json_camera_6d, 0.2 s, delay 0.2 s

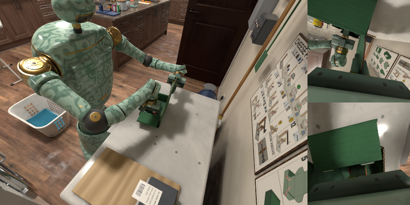R -23 78 828, -7 71 70, -94 -28 19, 0. L 111 -69 845, -36 73 -59, 93 35 -13, 2. Base. Camera 656, 7 -71 -70
{"right": {"position": [-0.023, 0.078, 0.828], "rotation": [-0.326, 0.648, -0.688, -0.943, -0.276, 0.188], "gripper": 0.000}, "left": {"position": [0.111, -0.069, 0.845], "rotation": [-0.117, 0.590, 0.799, 0.927, 0.354, -0.126], "gripper": 0.002}, "base": [0.000, 0.000, 0.000]}

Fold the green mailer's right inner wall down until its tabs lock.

{"right": {"position": [-0.020, 0.068, 0.834], "rotation": [-0.327, 0.649, -0.687, -0.943, -0.275, 0.189], "gripper": 0.000}, "left": {"position": [0.111, -0.069, 0.844], "rotation": [-0.118, 0.591, 0.798, 0.926, 0.355, -0.126], "gripper": 0.000}, "base": [0.000, 0.000, 0.000]}
